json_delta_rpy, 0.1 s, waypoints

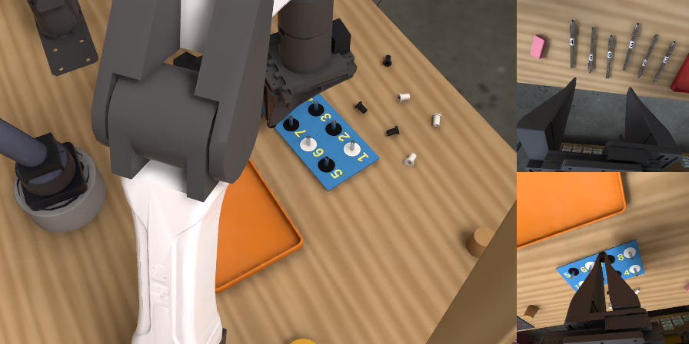R 271 -28 49, -1 0 -100, 0 100 0, 7. L 399 293 113, -5 -4 -100, -3 100 -3, 75. Camera 129 -445 659, 14 49 -86, 92 -38 -7

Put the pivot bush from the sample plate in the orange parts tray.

{"right": {"position": {"x": -58.0, "y": -16.5, "z": -0.1}, "rotation": {"roll": 0.2, "pitch": -0.2, "yaw": 0.1}, "grip": 0.04}, "left": {"position": {"x": 0.0, "y": -0.1, "z": 0.0}}}
